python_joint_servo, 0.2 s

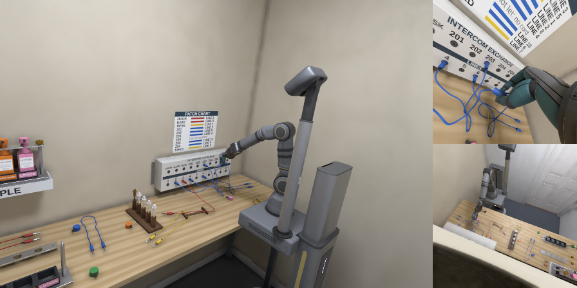R joints -25 4 -18 124 106 -22 -82, 517 -1 236, 23 -5 -97, 88 -42 23, 3, tips 12 29 104, 13 51 106, 6 38 53. Torso joints 577. Base. Camera -510 1081 777, 69 -68 -26, -68 -73 11
arm.servo_j([-0.430, 0.073, -0.308, 2.160, 1.844, -0.388, -1.433])
arm.gripper.move(0.003)
arm.move_thumb(0.012, 0.029, 0.104)
arm.move_index(0.013, 0.051, 0.106)
arm.move_middle(0.006, 0.038, 0.053)
torso.move(0.577)
base.move(0.000, 0.000, 0.000)

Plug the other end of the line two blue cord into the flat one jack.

arm.servo_j([-0.501, 0.113, -0.240, 2.017, 2.050, -0.692, -1.249])
arm.gripper.move(0.000)
arm.move_thumb(0.014, 0.039, 0.101)
arm.move_index(0.014, 0.041, 0.103)
